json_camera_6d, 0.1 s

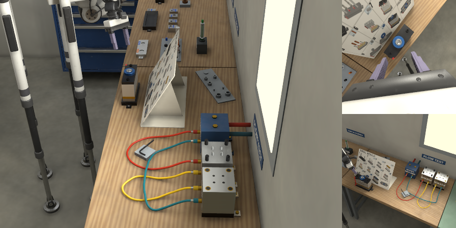R -225 -316 2087, 19 93 32, -67 36 -65, 64. Base. Camera 1230, -1 -81 -59
{"arm": {"position": [-0.225, -0.316, 2.087], "rotation": [0.717, 0.094, -0.691, -0.671, 0.364, -0.646], "gripper": 0.064}, "base": [0.000, 0.000, 0.000]}

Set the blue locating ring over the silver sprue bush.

{"done": true}
